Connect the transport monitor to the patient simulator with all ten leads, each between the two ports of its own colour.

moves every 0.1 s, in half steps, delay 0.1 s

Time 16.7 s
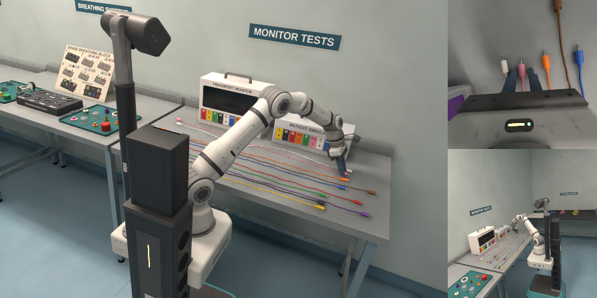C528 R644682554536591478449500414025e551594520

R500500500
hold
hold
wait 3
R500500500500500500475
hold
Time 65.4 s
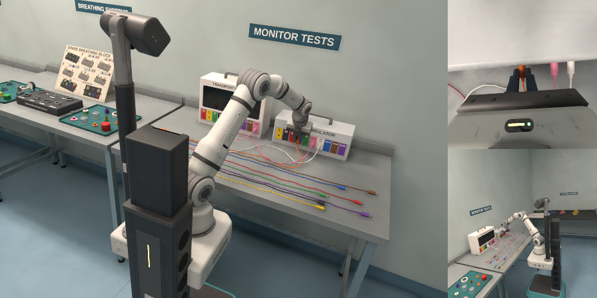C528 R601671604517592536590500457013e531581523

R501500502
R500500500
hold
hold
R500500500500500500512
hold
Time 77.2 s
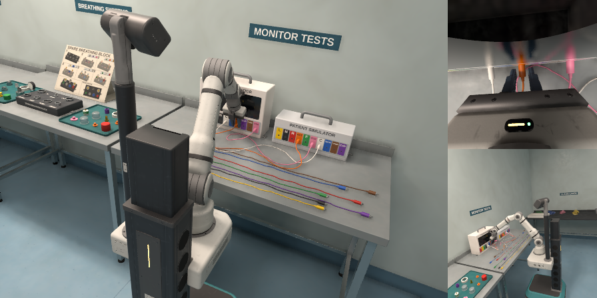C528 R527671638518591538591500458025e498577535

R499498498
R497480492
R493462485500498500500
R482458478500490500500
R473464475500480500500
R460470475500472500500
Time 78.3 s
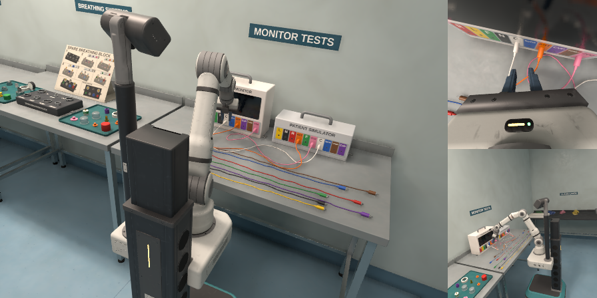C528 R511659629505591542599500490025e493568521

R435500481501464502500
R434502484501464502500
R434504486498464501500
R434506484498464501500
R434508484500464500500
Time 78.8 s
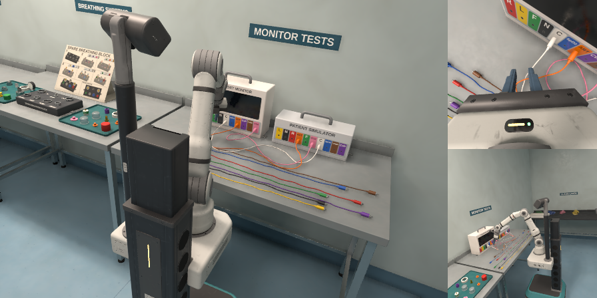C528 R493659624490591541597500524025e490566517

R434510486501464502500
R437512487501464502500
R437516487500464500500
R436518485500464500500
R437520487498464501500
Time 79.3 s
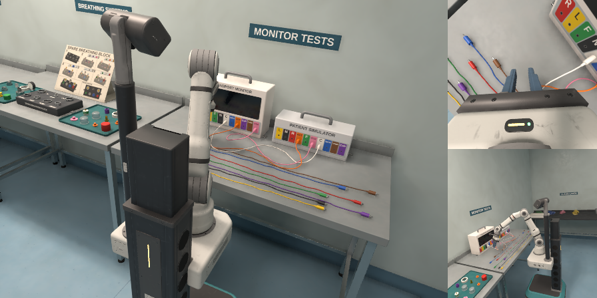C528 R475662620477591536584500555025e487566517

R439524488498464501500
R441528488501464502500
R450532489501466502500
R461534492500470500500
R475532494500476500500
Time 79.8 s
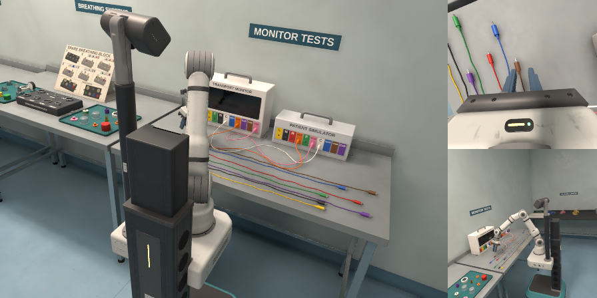C528 R459670617467591526561500579025e483569523

R487528494500484500500
R497514497501492502500
R500504500
R500500500500500500500
hold
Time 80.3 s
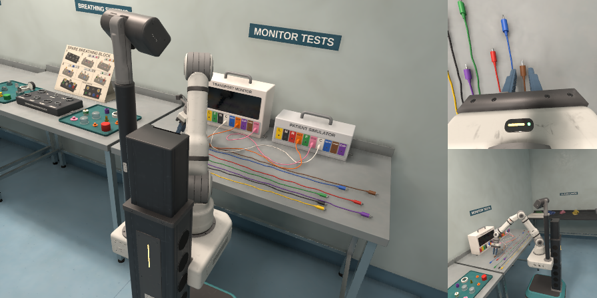C528 R456675616463590521550500587025e483571527

hold
R501514502500498500500
R501528502500494500500
R500532500
R500524500
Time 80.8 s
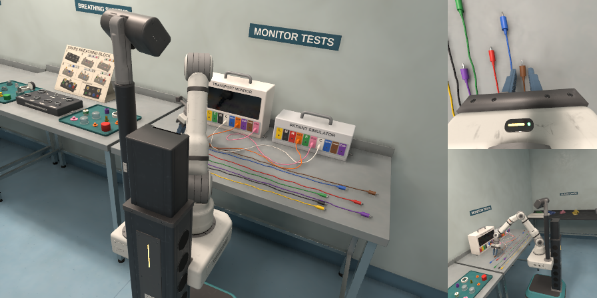C528 R455678616463591520548500588025e483572529

R500514500
R500508500
R499504498
hold
R500500500
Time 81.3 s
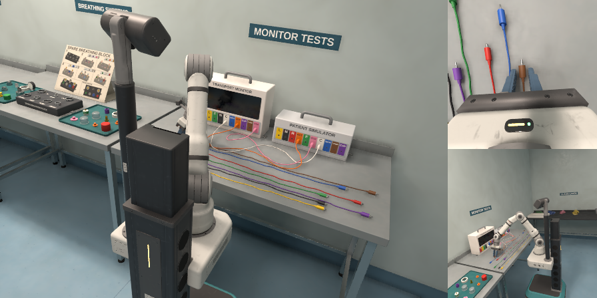C528 R455682616463591520548500588025e482573531

R500500500500500500475
hold
hold
hold
R500500500
hold
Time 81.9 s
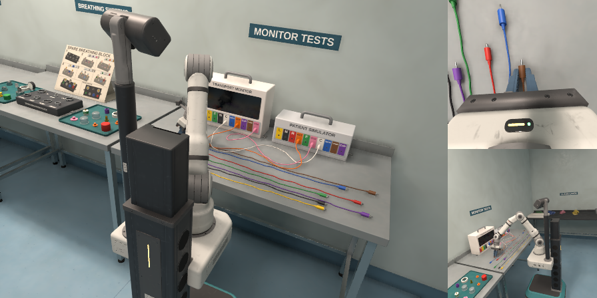C528 R455682616463591520548500588013e482573531

hold
hold
R504482501500510500500
R511462501500522500500
R525448498500530500500
R541448497500534500500
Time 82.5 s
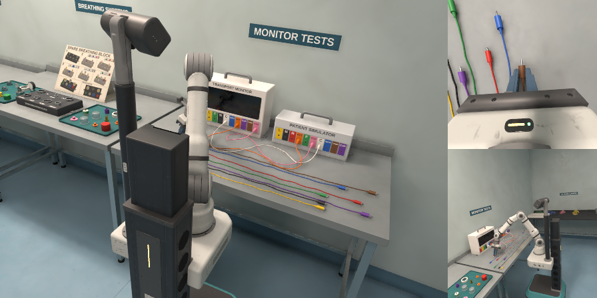C528 R457677616465591524557500582013e483571528

R558452496500536500500
R568458495499536498500
R574466495499536498500
R577472496500536500500
R579480497500536500500
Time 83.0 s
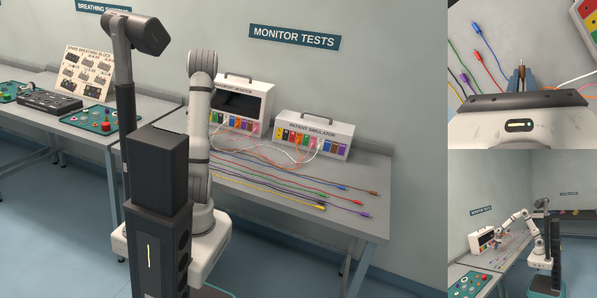C528 R474666615475591534581500559013e486566516

R581484496499536498500
R583488498499536498500
R583492498500536500500
R584496500500538500500
R583498502499538498500
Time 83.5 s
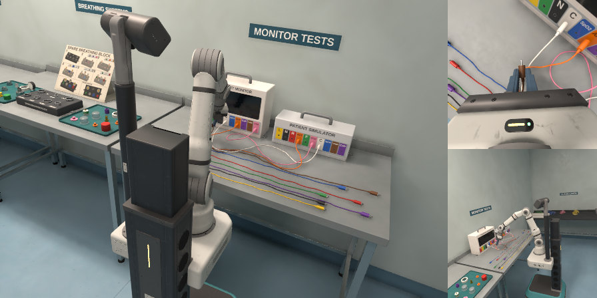C528 R497662615488591541596501528013e491564511

R583502502499536498500
R583506504499536498500
R583508508499536498500
R582510513500536500500
R580516518500536500500
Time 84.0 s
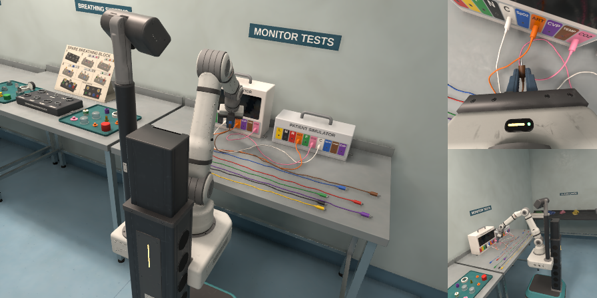C528 R519663616503591542600500494013e495565513

R576520521501536497500
R566524527501534497500
R554524531500532500500
R539522529500524500500
R523518524499516498500
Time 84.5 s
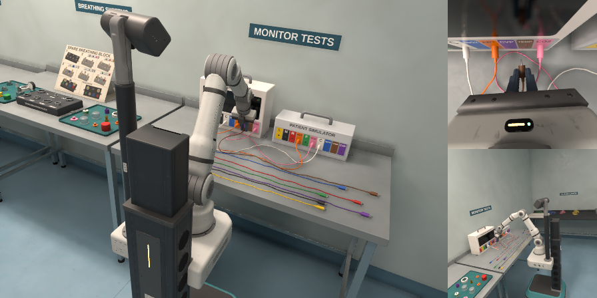C528 R538669623515591539593500463013e501570523

R509510514501510497500
R501504504
hold
hold
R504500507
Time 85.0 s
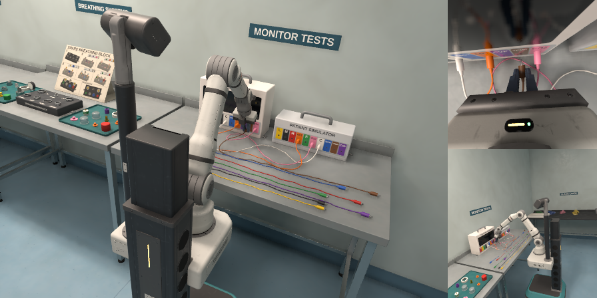C528 R539671626519590538590500457013e502573527

R508500512
R509500514
R506498513
R504500513
R505500515
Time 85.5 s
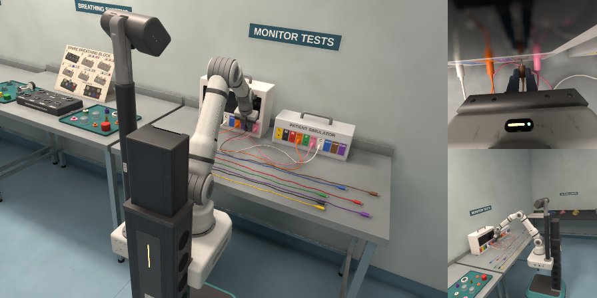C528 R541671629518591538590500457013e503574529

R507498515
R509500516
R510500518
R511500522502500499500
R511500522
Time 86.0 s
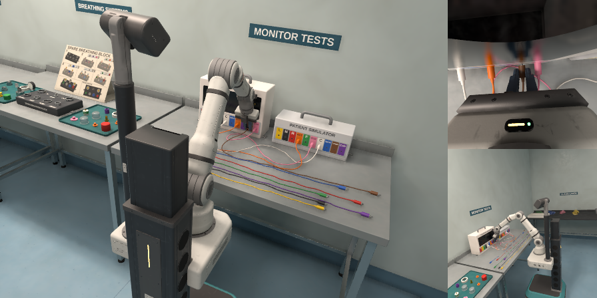C528 R542671631518591537591500458013e505576532

hold
R504500507
R500500500
R499500498
hold
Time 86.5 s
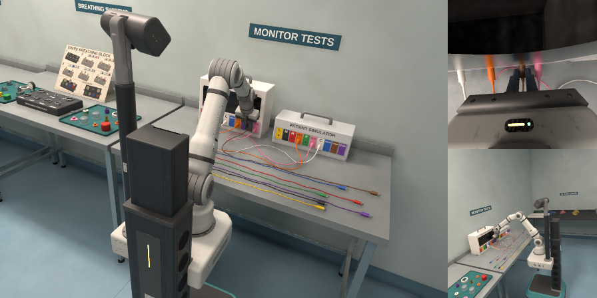C528 R542672631518591538590500457013e505576532

hold
hold
R499498498
hold
hold
R499498496500500500512
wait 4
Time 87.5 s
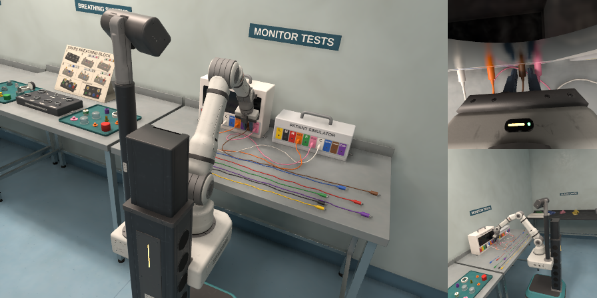C528 R542671631518591538590500457025e504575531

hold
R499488496
R497470491
R504458473500504500500
R518456452500512500500
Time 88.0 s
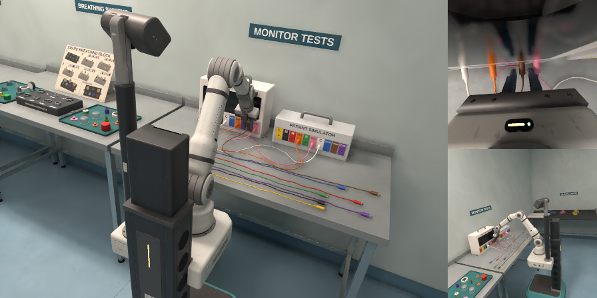C528 R542667629518591538590500457025e504574529

R539462434500520500500
R559472424500526500500
R573482421500530500500
R579488421500532500500
R582492424500530500500
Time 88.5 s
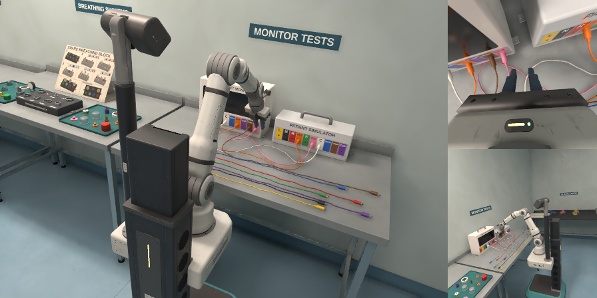C528 R556659611526591534579500438025e504568517

R582496424498530501500
R583496426498530501500
R583498426499530498500
R582500424499532498500
R583500426499532498500
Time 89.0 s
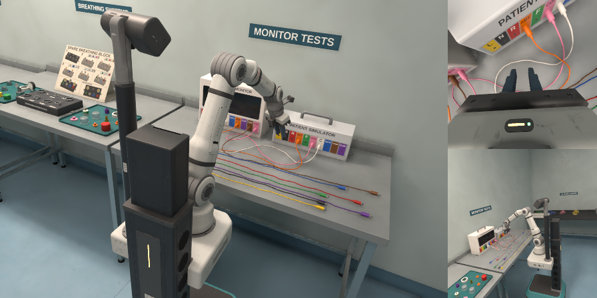C528 R579659590534591525558500419025e508566509

R584502428500530500500
R584504428498530501500
R584504428497530499500
R584504428499530498500
R584506428500530500500
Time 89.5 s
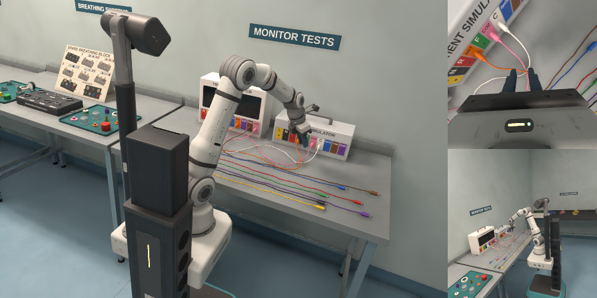C528 R602659571540591514533500406025e515567506

R586508428500530500500
R584510430499530498500
R584510430499532498500
R584510430499532498500
R584512428500530500500
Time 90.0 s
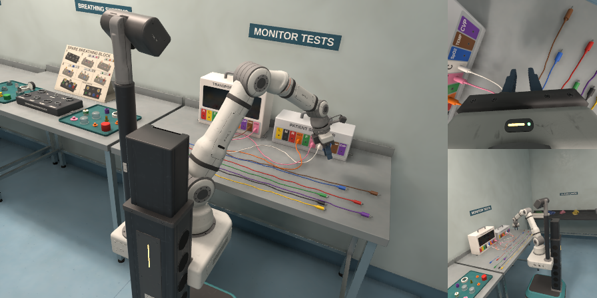C528 R625662551542591502504500400025e527571505

R584514428500530500500
R584516430497530499500
R583518433497530499500
R581520433499530498500
R577524434499530498500
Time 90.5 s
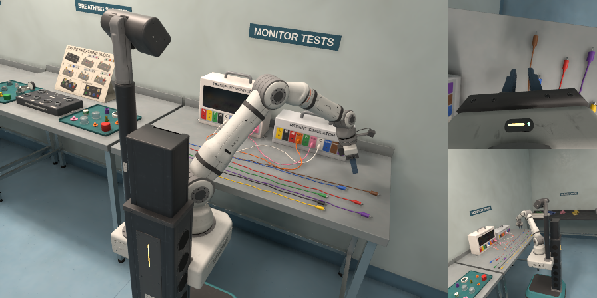C528 R648666532541591490476500403025e542580504

R571528441500528500500
R556530454500522500500
R537532467499516498500
R521526480499510498500
hold
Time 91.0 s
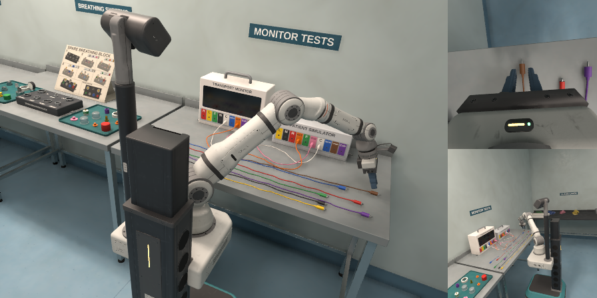C528 R663674519538591482456500410025e557592502

hold
hold
hold
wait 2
R501500502
hold
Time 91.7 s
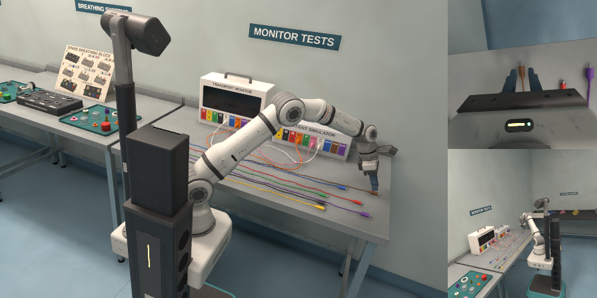C528 R664675519538591481455500410025e558593502

hold
hold
R500516500500502500500
R501530502
R501532502
R500524500
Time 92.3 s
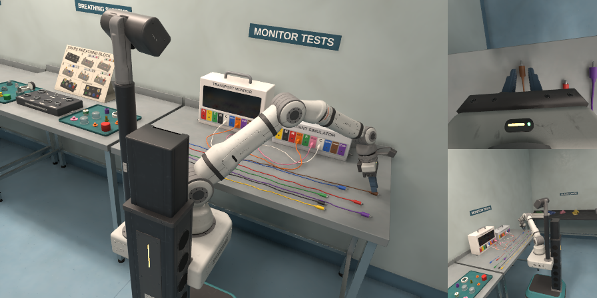C528 R664678519538591481455500411025e559595503

R500514500
R500510500
hold
hold
R500502500500500500475
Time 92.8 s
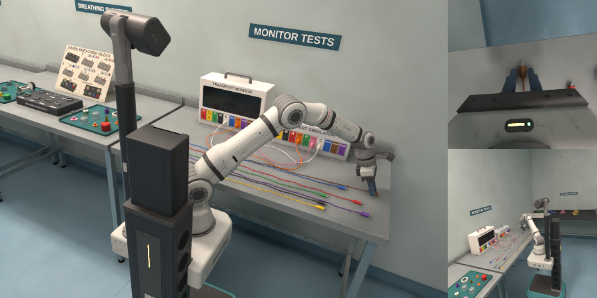C528 R664682519538591481455500411025e560596503

hold
hold
hold
hold
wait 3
R500488500500490500500
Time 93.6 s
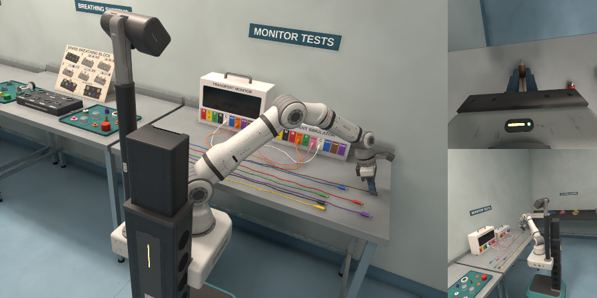C528 R664682520538591481455500411013e560596503

R499472503500480500500
R493458511500472500500
R489452518500468500500
R483452527500464500500
R475456533501464502500
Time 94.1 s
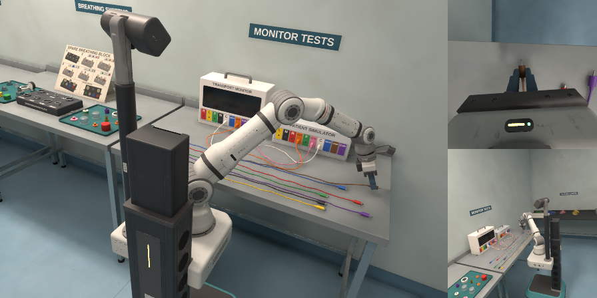C528 R663675522541590488473500404013e556591501

R471462539501464502500
R468468544500464500500
R467474547500466500500
R465480547501466502500
R466484549503464501500
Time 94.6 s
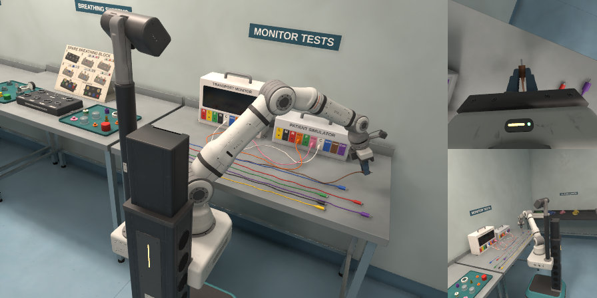C528 R655665532542591502506499400013e547583501

R466488551502464499500
R467490553500464500500
R468496555500464500500
R469498554500466500500
R469500554501466502500
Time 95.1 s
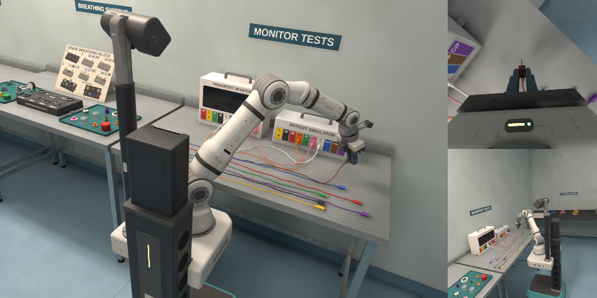C528 R646662547539591516539500408013e542580503

R470506556501464502500
R475510557500464500500
R477512558502464499500
R479512557503464501500
R485516556500466500500
